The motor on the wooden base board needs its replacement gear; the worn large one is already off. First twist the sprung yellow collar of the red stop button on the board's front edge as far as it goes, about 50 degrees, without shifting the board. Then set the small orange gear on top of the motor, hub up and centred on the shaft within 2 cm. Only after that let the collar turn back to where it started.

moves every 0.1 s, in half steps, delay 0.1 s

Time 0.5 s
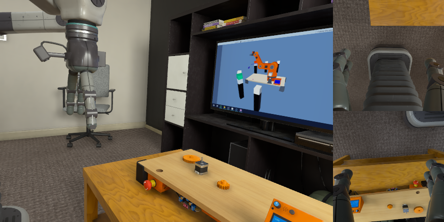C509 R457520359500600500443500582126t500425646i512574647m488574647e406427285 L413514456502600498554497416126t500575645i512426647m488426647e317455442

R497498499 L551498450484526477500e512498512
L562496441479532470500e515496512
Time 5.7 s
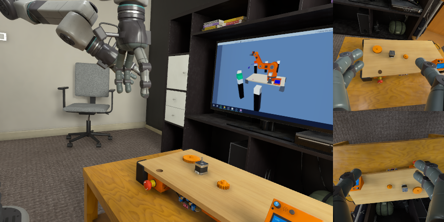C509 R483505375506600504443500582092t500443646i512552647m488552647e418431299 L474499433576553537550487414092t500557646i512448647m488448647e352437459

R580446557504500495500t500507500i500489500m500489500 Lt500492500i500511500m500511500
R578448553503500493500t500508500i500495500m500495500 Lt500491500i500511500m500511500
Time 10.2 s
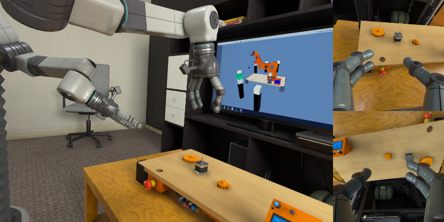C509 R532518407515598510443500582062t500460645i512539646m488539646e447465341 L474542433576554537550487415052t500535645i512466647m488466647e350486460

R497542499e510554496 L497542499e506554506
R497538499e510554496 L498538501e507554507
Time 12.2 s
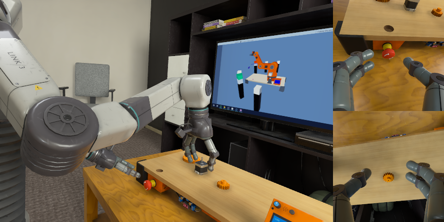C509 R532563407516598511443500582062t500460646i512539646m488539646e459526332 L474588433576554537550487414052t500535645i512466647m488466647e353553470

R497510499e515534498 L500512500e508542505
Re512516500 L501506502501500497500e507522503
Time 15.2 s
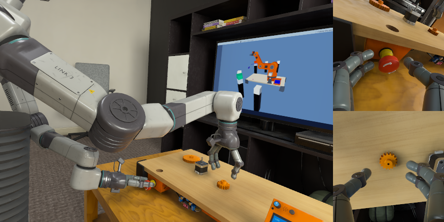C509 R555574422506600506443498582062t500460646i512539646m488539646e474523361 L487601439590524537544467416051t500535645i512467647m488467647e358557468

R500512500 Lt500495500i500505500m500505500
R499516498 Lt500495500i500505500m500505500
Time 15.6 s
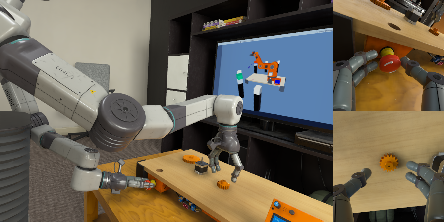C509 R555577422505600505443499582062t500460646i512539646m488539646e473523362 L487601439590524537543465417038t500528645i512473647m488473647e358557468

R498516501 Lt500501500i500505500m500505500
R497518499 L498498501i500505500m500505500
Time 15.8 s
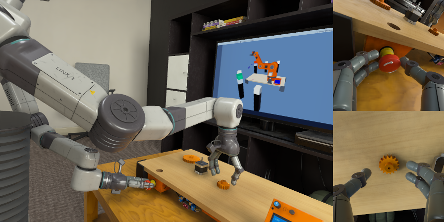C509 R555580422505600505443499582062t500460646i512539646m488539646e473524363 L487601439590524537543465417035t500528646i512476647m488476647e358557468

R497516499 Li500505500m500505500
R497514499 Li500505500m500505500
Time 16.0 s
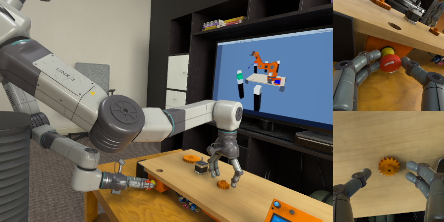C509 R555582422505600505443499582062t500460646i512539646m488539646e473524363 L487602439590524537543465417033t500529646i512479647m488479647e358557469

R497512499 Li500505500m500501500
R497508499 L497496499499500498500i500505500
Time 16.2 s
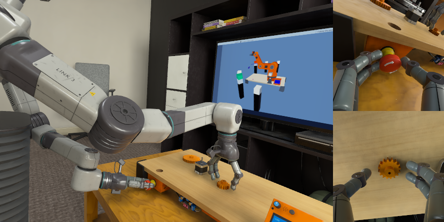C509 R555585422505600505443498582062t500460646i512539646m488539646e473525363 L487602439590524537544465417031t500529646i512482647m488481647e358557469

R497506499 Li500505500m500499500
Li500505500
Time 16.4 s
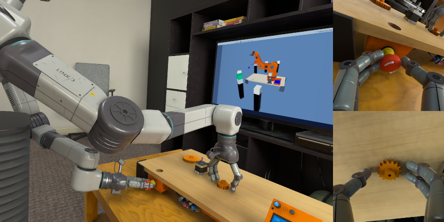C509 R555586422505600505443499582062t500460646i512539646m488539646e472525364 L487602439590524537543465417030t500529646i512485647m488480647e358557469

R497498499 Lt500498499i500501499m500502499
Lt500493498i500504498m500507498
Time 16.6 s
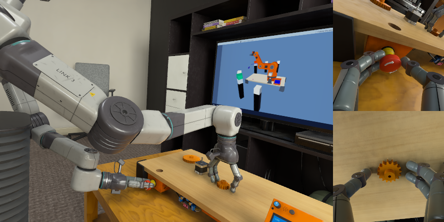C509 R555586422505600505443499582062t500460645i512539646m488539646e472525364 L487602439590524537543464417028t500528645i512486646m488481647e358557469

Lt500487496i500508496m500511496
Lt500485496i500510496m500512496
Rt500499500i500500501 Lt500489497i500509497m500509497
Rt500503500i500497500m500497500 L500496500501500502500m500509497
R498498501t500505500i500495500m500495500 L500496500509500506500
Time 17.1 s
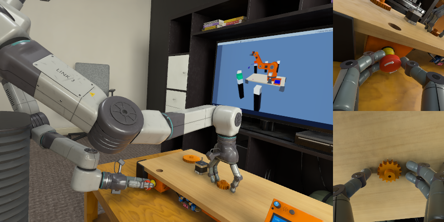C509 R555586422505600505443499582061t500460645i512539646m488539646e472525364 L487602439590524537544465417027t500527645i512486646m488481647e359557469

R497498502 L499496498516502514500t500488497m500510497
R497498502t500505500i500495500m500495500 L499496498522502520500t500487496i500511496m500511496
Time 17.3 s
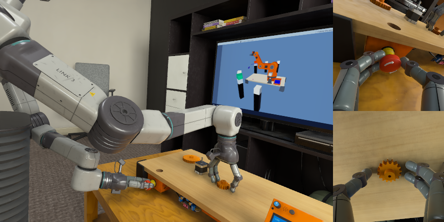C509 R556586422505600505443499582057t500462646i512537646m488536646e472525364 L487601439589525538545469416027t500527645i512486646m488481647e359557468

Rt500505500i500495500m500495500 L499496498526502524500t500485496i500512495m500512496
Rt500505500m500495500 L499496498529500524500t500484495i500513495m500513496
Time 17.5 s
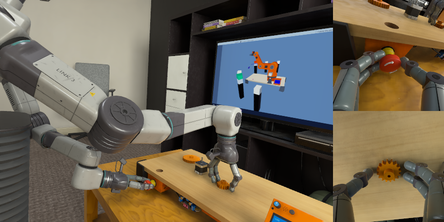C509 R555586422505600505443499582053t500464646i512535646m488534646e472525364 L487601439587529540546480414026t500527645i512486646m488481647e359557468

Rt500505500i500495500m500495500 L499496498529500524500e525488491
Rt500505500i500495500m500495500 L499496498529500524500
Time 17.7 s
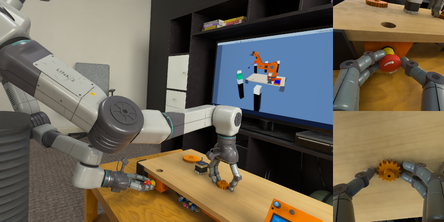C509 R555586422505600505443499582048t500467646i512533646m488531646e472525364 L487601439584531544548494412026t500527645i512486646m488481647e361556466

Rt500505500m500495500 L499496498530502526500
Rt500505500i500495500m500496500 L499498498530502526500
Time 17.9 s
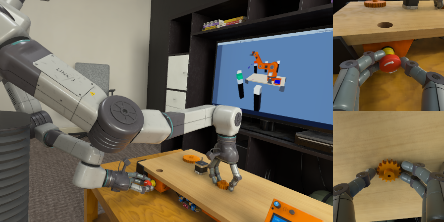C509 R556586422506600505443499582043t500469646i512530646m488528646e472525364 L487601439581534547548508412026t500527645i512486646m488481647e364555466

Rt500505500i500495500m500496500 L499498498530500526500
Rt500501500m500501500 L499498498530500526500
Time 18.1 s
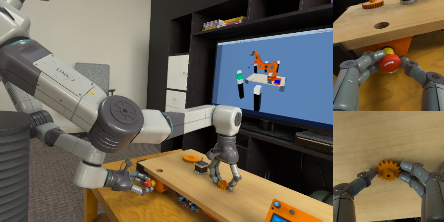C509 R556586422506600505443499582040t500470646i512528646m488527647e472525364 L487601439578536551546522414026t500527645i512486646m488482647e366554464

Ri500496500 L499498498527502525500e530484484
Rt500505498i500498499m500497499 L499498498527502525500
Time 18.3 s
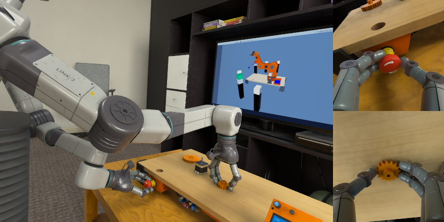C509 R556586422506600505443499582040t500470646i512526647m488527647e472525364 L487601439574537556543538418026t500527645i512486646m488482647e369552461

Rt500512496i500494498m500491498 L499498498526500524500
Rt500518495i500489497m500487497 L499500498522500520500e533480489
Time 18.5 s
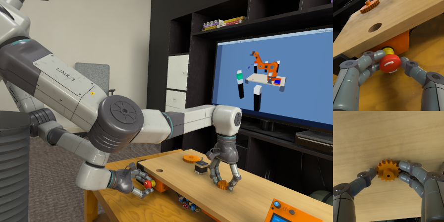C509 R555586422506600505443499582038t500471645i512526646m488526646e472525364 L487601439572538559540547421026t500527645i512486646m488482647e371551460

Rt500517495i500488497m500487497 L499500498516502514500e534480502
L498498501510502508500
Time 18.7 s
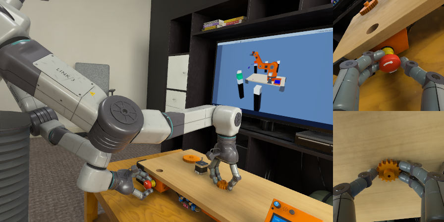C509 R555586422505600505443499582036t500473645i512526646m488526646e472525364 L488601438569537562537555425026t500527645i512486647m488481647e374549458

hold
Ri500488497
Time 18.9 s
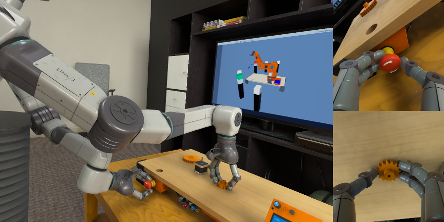C509 R555586422505600505443499582036t500473645i512526646m488526646e472525364 L487601438569537562536558426026t500526645i512485647m488482647e376548459

hold
R497494499
R496478500
R495458503
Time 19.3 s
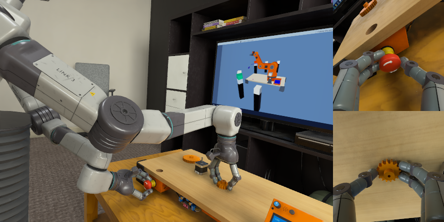C509 R555586422505600505443499582036t500473645i512526646m488526646e472525364 L487601438569537562536557426026t500526645i512485647m488482647e376548459

R491436512
R485426521
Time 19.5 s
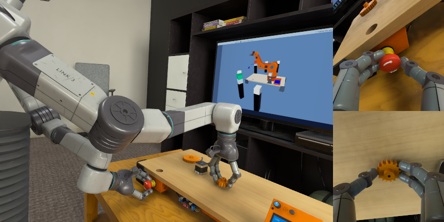C509 R555582422505600505443499582036t500473645i512526646m488526646e473525363 L487601438569537562536557426026t500527645i512486647m488482647e376548459

R477422535
R471430544
